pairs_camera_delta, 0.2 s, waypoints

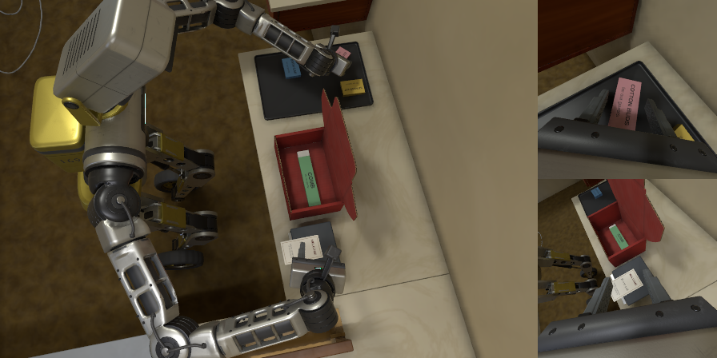R 109 163 995, 9 -39 92, 99 11 -4, 54. L 219 -380 1369, 40 -29 87, 81 55 -19, 64. Base. Camera 1204, -1 -32 -95

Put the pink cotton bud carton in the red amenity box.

R: position x=+0 y=+0 z=+0 | L: position x=+0 y=+0 z=+0 grip=-25 | base forward=+0 left=+0 turn_left=+0.0
